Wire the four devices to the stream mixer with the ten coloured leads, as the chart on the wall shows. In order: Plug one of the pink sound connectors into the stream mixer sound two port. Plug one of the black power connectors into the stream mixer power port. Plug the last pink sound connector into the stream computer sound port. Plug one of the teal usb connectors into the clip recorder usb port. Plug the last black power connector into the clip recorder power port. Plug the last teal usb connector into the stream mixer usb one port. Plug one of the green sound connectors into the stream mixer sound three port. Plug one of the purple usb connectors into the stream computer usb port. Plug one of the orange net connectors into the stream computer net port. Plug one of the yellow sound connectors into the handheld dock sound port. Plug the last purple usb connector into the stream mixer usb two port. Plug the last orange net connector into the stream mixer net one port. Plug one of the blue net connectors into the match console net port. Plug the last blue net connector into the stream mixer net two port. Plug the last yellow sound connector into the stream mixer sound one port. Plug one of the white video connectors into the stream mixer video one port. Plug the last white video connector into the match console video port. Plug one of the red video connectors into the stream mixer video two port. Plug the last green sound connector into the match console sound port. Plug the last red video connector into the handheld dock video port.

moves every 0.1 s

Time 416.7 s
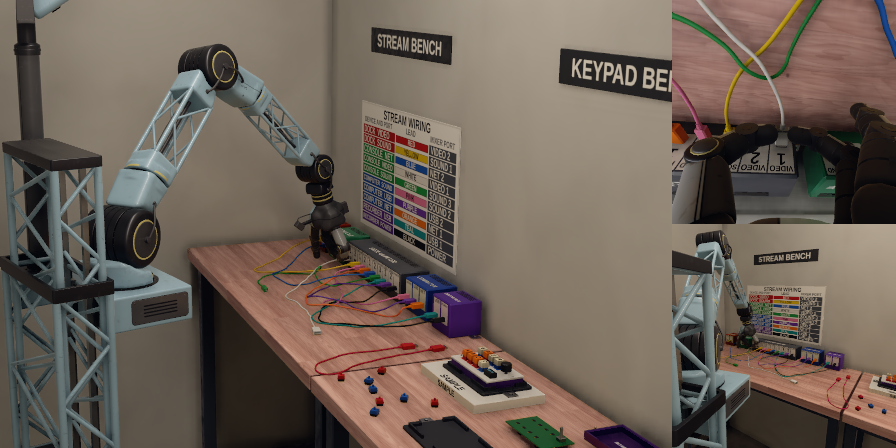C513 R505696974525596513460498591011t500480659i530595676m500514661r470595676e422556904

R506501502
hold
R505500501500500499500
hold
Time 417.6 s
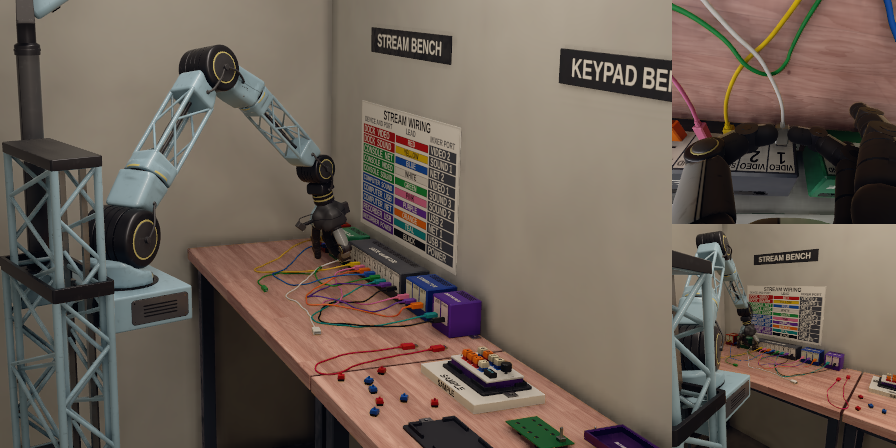C513 R506696975525596513459499591011t500480659i530595676m500514661r470595676e422556905

R502498500t500499500i500500499m500500501r500500499
Ri500501499m500501500
R501499500t500499500
Rt500498500m500502500
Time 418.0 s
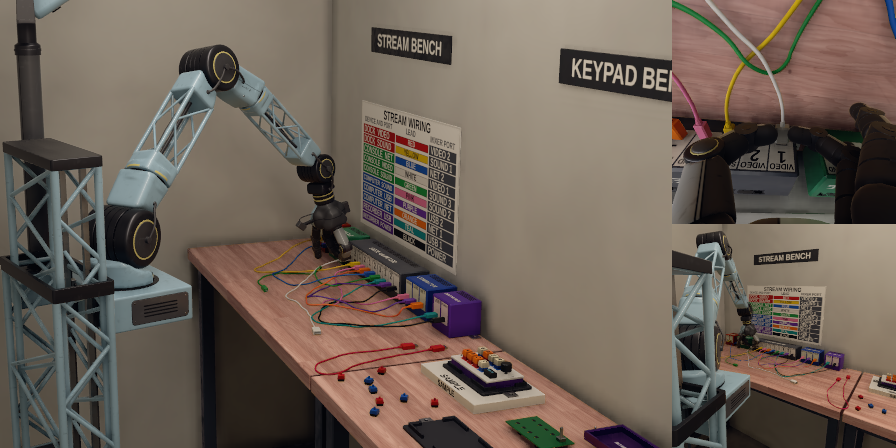C513 R506696975525596513458499591012t500480659i530595676m500515661r470595675e422556905

Rt500496500m500504500r500499501
R500499500500502501500
R499499500500502503500t500498500
R498500500499502503500
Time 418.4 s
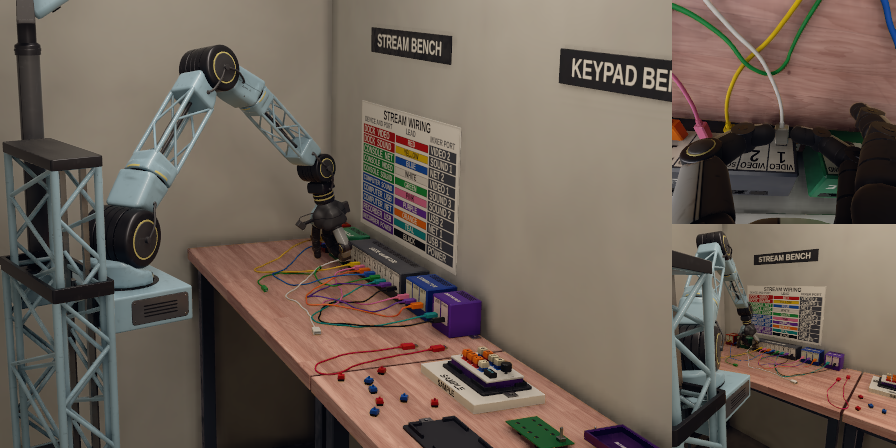C513 R505696975524596512459499591019t500477659i530595676m500518661r470595676e423556904

R498501499499502503500
R496501499499501503500
R497500499499501503500
R497500499499501503500t500501500i500513494m500501499r500514493
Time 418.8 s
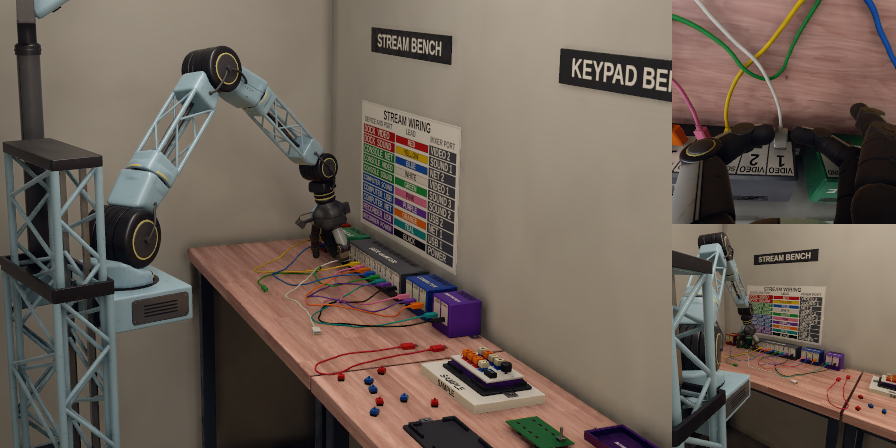C513 R504696974520597510460498592019t500477659i530595676m500519661r470595676e424557904

R497500500499501503500i500517491r500517491
R497500500499501503500t500502499i500520488m500500499r500517490
R497500499499500503500i500516489r500516489
R498501499499500502500i500511491r500512491
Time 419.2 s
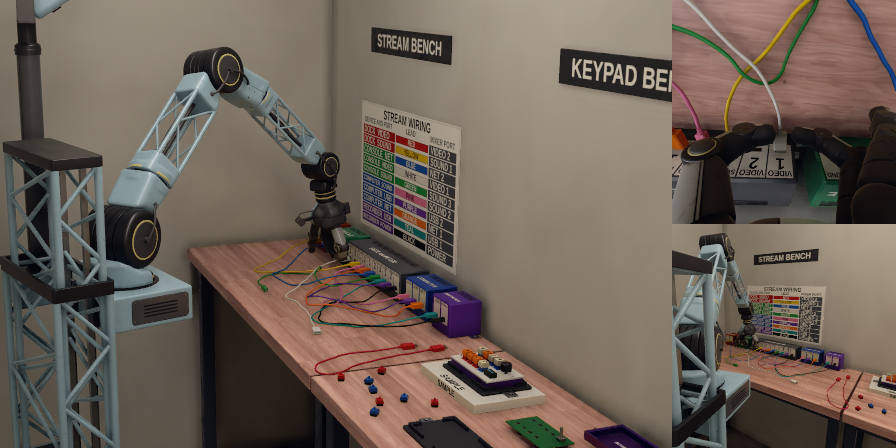C513 R503696974516598509461498592018t500478658i530616664m500519660r470614665e425557904

Ri500507494r500509493
R500500500i500505496r500505496
Rt500502500i500504497m500498500r500503497
Rt500505500m500495500
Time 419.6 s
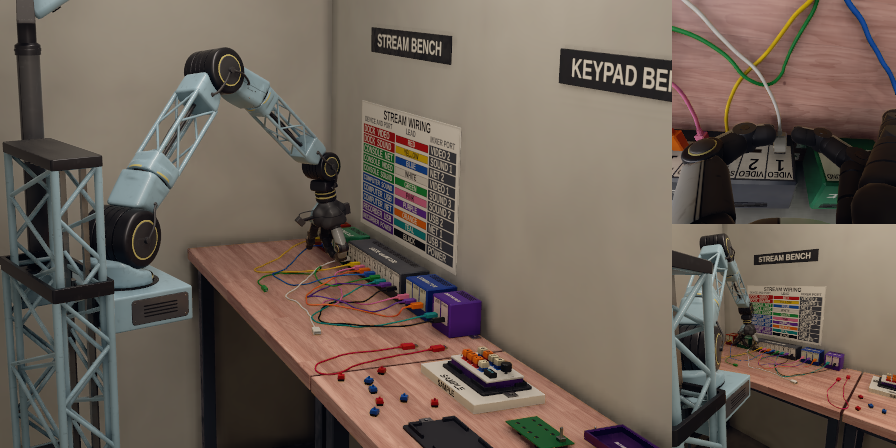C513 R503696974515599508461498592017t500478658i530625657m500519660r470624657e425558904

Rm500495500
Rt500504500m500495500r500503497
Rt500504500m500495500
Rm500495500
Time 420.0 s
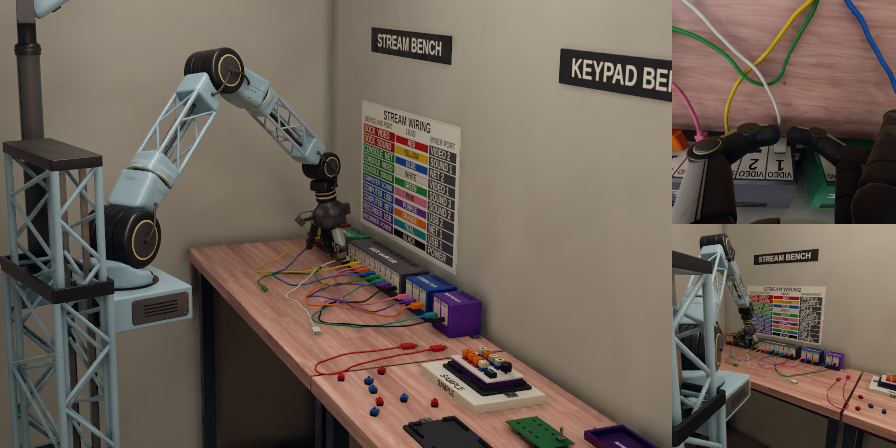C513 R503696974515599508461498592006t500483658i530625657m500513660r470620661e425558904

Rt500504500m500495500
Rt500504500m500495500
Rt500504500
R502500500t500505500
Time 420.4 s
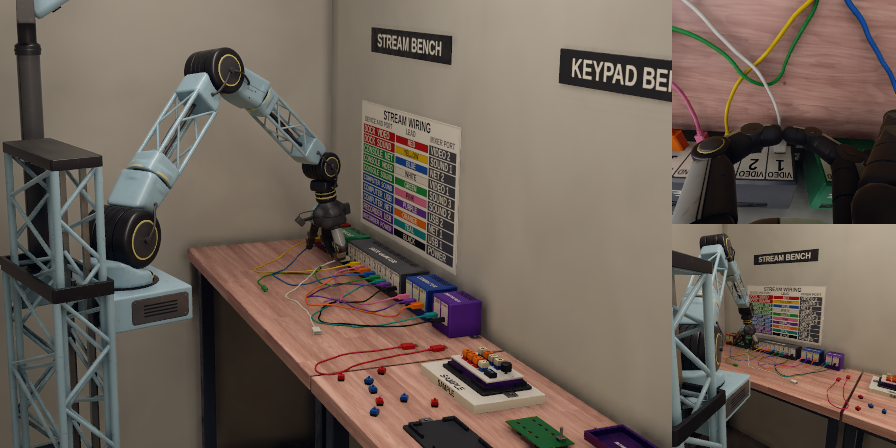C513 R503696974515599508461498592000t500487658i530625657m500508661r470621661e425558904

R505499501t500501499i500499501m500497498
R506499502t500502498i500495504m500495497r500501499
R507499503t500502498i500494505m500494497r500499500
R509499503t500504498i500493506m500492496r500497503
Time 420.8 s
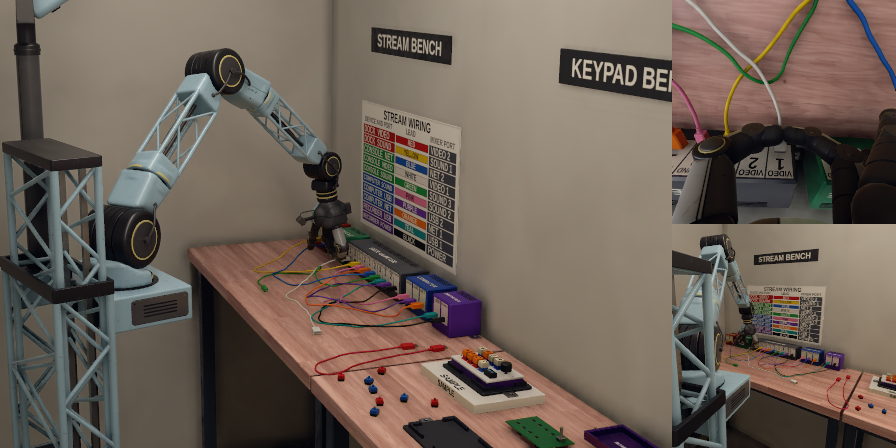C513 R503696975515599508461499592000t500488658i530621660m500507660r470618663e426558905

R511499503t500505498i500492506m500492496r500495504
R512499503i500492506r500495504
R511500503i500492506m500492496r500494504
R512500502t500504498i500492505r500495504
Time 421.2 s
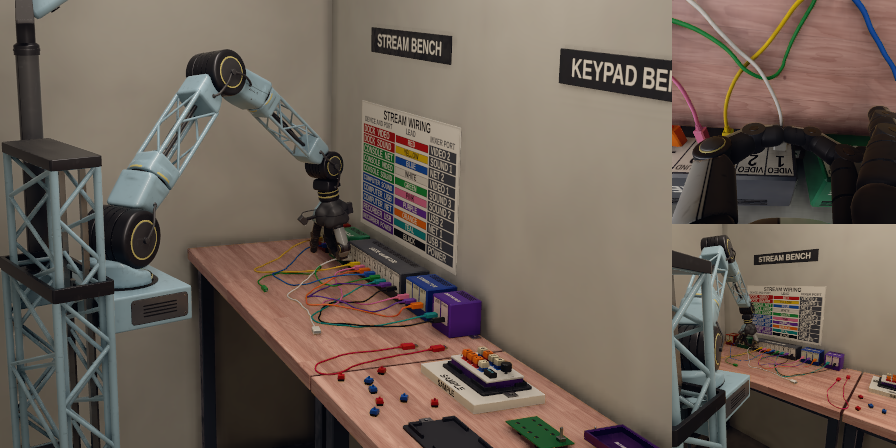C513 R504696975515599508462499592000t500489657i530612667m500507660r470612668e427559905

Ri500492505r500497502
Ri500493504
Ri500493504
Ri500494503r500499501
